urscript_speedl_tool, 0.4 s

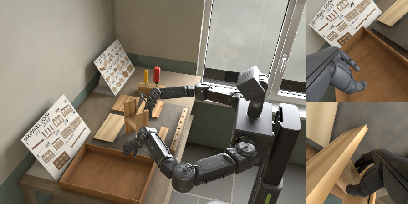R -69 1178 1433, -50 0 -87, 1 100 0, 34, tips 13 16 105, 20 63 105, 6 62 105, -9 34 55, -18 32 49. L -99 1151 1131, 0 100 -1, 96 -1 -28, 14, tips 13 -21 104, 13 -58 106, 5 -36 63, -9 -34 56, -18 -33 50. Base. Camera 2134, 1 58 81, 100 -2 0

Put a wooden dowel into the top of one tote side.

speedl(in_tool([0.002, -0.001, -0.057, 0.00, -0.02, 0.00]), a=5) # right
rq_move(146) # right
set_thumb([0.000, 0.000, 0.000]) # right
set_index([0.000, 0.000, 0.000]) # right
set_middle([0.000, 0.000, 0.000]) # right
set_ring([0.000, 0.000, 0.000]) # right
set_little([0.000, 0.000, 0.000]) # right
speedl(in_tool([0.001, 0.000, 0.000, 0.00, 0.00, 0.00]), a=5) # left
rq_move(212) # left
set_thumb([0.000, 0.000, 0.000]) # left
set_index([0.000, 0.000, 0.000]) # left
set_middle([0.000, 0.000, 0.000]) # left
set_ring([0.000, 0.000, 0.000]) # left
set_little([0.000, 0.000, 0.000]) # left
set_base([0.000, 0.000, 0.000])
